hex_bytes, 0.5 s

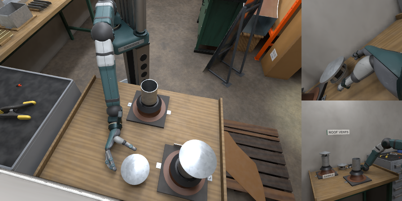R -107 695 171, 70 17 -69, -71 4 -71, 96, tips 15 -10 124, 21 104 125, 4 104 126. Base. Camera 729, 1 82 57, 100 -1 0

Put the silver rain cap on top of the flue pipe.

8537E0A5C86C7F97F30008007F47F780080D7F97FF80E7F4800800800
